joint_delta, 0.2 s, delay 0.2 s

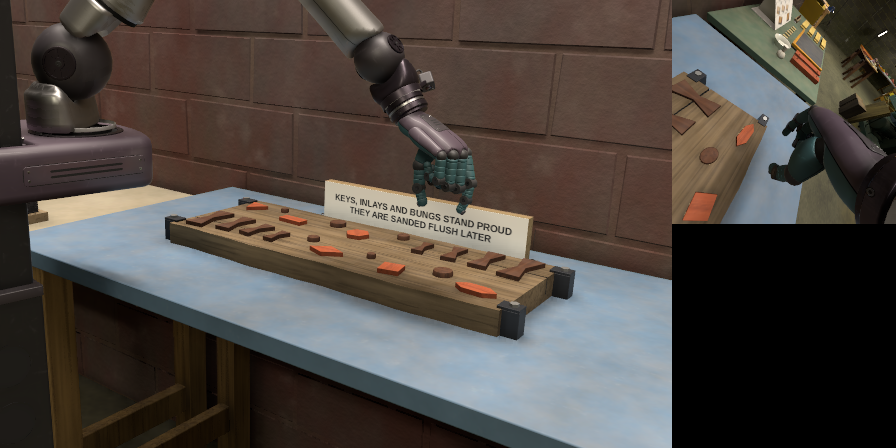R joints 44 39 0 97 120 -24 -92, 430 -433 191, 1 0 -100, 18 -98 0, 32, tips 15 14 124, 15 79 125, 7 43 74, -10 40 66, -22 39 60. Torso joints 811. Base. Camera -428 -1088 444, 67 69 -27, 72 -69 3

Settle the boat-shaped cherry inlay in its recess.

R504487505511504496494501t500499500i500500500m500500499r500500500l500500500 B500500500
